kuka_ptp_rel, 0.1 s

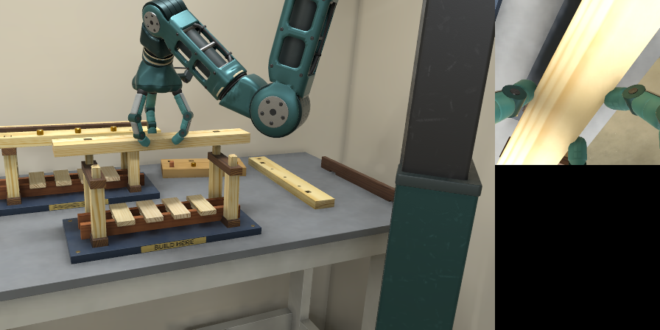R joints -1 4 126 -26 -102 -146, 404 -38 197, -4 4 -100, -71 71 5, 63, tips 0 -50 153, 31 18 151, -30 17 151. Torso joints 812. Base. Camera -77 783 425, 32 -90 -28, -94 -34 5

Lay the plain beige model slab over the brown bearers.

PTP_REL {A1 -0.26, A2 -0.32, A3 -0.01, A4 -0.30, A5 0.45, A6 0.26}
GRIP(48.1)
SET_index({index_x 0.4, index_y -1.1, index_z -0.9})
